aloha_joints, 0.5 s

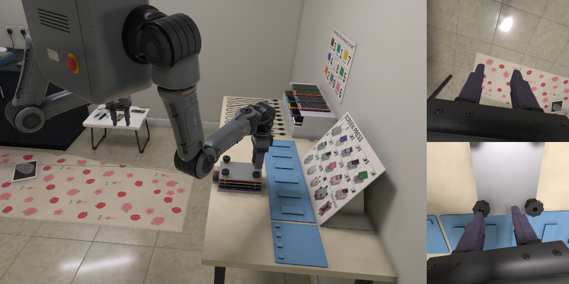R joints 6 2 -4 91 21 -98 30, 465 -259 129, 0 0 -100, 73 69 0, 45. L joints -32 7 -1 134 29 -102 16, 244 292 188, 1 -1 -100, -65 76 -2, 44. Torso joints 613. Base. Camera -447 -761 828, 67 53 -52, 64 -77 3
[-0.553, 0.119, -0.013, 2.332, 0.511, -1.788, 0.284, 0.47, 0.105, 0.039, -0.074, 1.597, 0.362, -1.709, 0.525, 0.47, 0.613, 0.000, 0.000, 0.000]

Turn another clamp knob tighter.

[-0.553, 0.119, -0.013, 2.332, 0.511, -1.788, 0.284, 0.47, 0.135, -0.005, 0.031, 1.560, -0.094, -1.697, -0.156, 0.47, 0.613, 0.000, 0.000, 0.000]
